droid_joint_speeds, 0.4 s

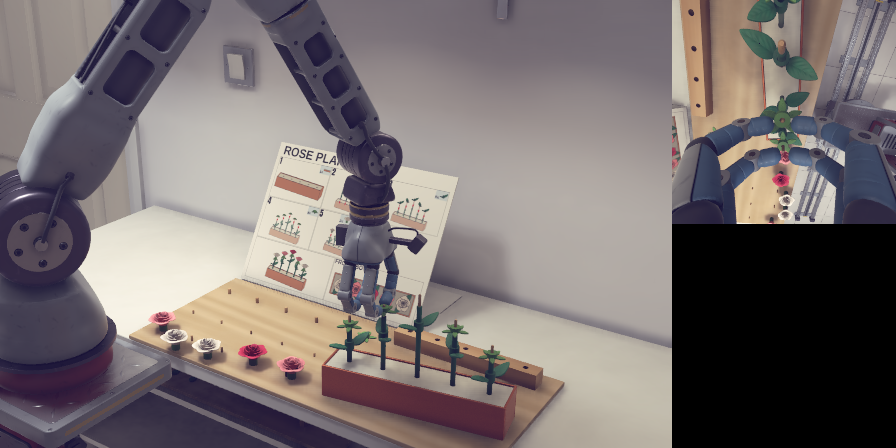R joints 31 31 119 -4 30 141, 634 -253 163, -2 -3 -100, -98 -19 2, 16, tips 19 -17 131, 18 15 131, -18 12 130, -18 -11 130. Torso joints 499. Base. Camera -416 -927 802, 76 53 -37, 57 -82 0

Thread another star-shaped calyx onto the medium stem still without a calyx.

[0.00, 0.04, 0.00, -0.01, -0.04, 0.01, 0.99, 0.000, 0.000, 0.000, 0.000, 0.000, 0.000, 0.000, 0.002, -0.001, 0.000, 0.000, 0.000, 0.000, 0.000, 0.000, 0.000]
